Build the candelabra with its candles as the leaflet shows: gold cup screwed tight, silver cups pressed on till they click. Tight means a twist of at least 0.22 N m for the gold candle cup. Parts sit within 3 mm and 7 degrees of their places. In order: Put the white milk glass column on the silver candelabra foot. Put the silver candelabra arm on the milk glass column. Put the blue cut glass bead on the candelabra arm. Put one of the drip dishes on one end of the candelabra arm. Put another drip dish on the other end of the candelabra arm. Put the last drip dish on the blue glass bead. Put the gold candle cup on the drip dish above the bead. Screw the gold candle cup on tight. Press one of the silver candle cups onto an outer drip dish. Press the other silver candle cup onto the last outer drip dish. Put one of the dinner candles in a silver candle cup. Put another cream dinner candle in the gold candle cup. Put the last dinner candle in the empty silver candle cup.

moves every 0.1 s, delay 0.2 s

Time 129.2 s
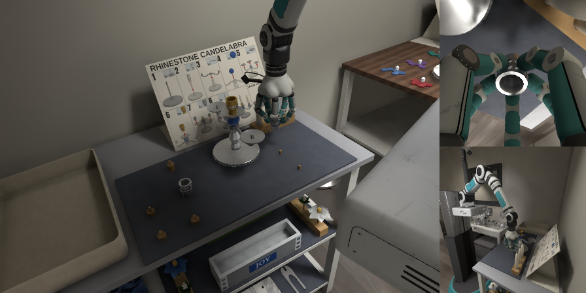C535 R532616449500600500599500515029t500476646i521492645m514517646r487518646l478493646e556478387

R483460474500491500500t500524486i470511479m478474477r521472477l533510477
R481464469499491500500r521472476
R479469466499492500500l533509477
R478474464500492500500
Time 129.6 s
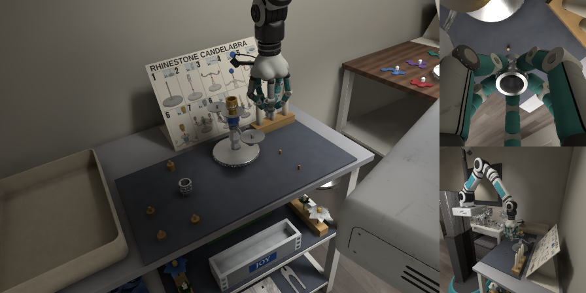C535 R526598439500600501596500528028t500477646i520493645m513517646r487518646l478493646e556463376

R477479464500492500500
R479488467499493500500
R483496472499494500500
R490504482499496500500
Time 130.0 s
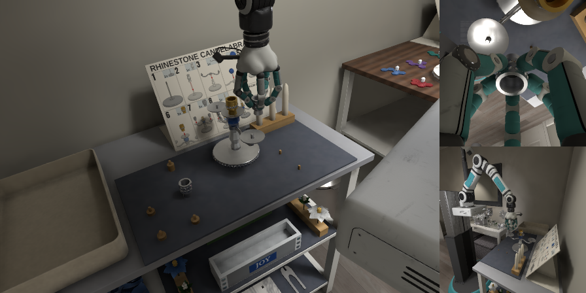C535 R516588423500600501592500539028t500477646i520493645m513517646r487518646l478493646e554453363

R495508491500497500500
R499506496
hold
hold
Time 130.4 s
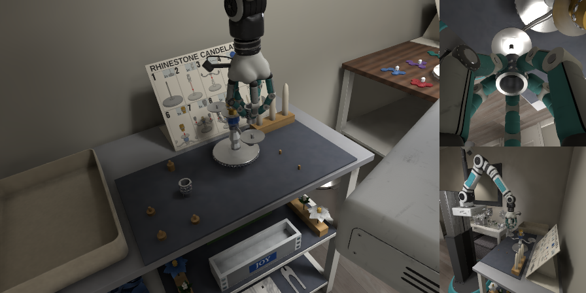C535 R512590416501600500590499545028t500477646i520493645m513517646r487518646l478493646e552452360

hold
R501501500
R501511500i471510480
R501521499
R501520499
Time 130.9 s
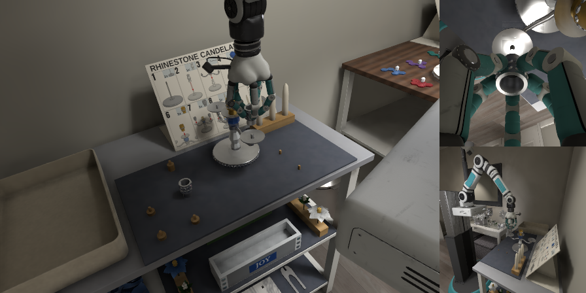C535 R512591416501600500590499545028t500477646i520493645m513517646r487518646l478493646e552453360

R501514500500500501500
R502509500
R502507499
hold
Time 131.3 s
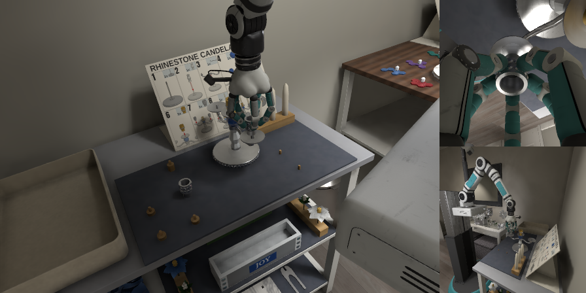C535 R512599416500600500589500545028t500477646i520493645m513517646r487518646l478493646e549456364

hold
R501499500
Rm477474477r522472476l533508477
hold
hold
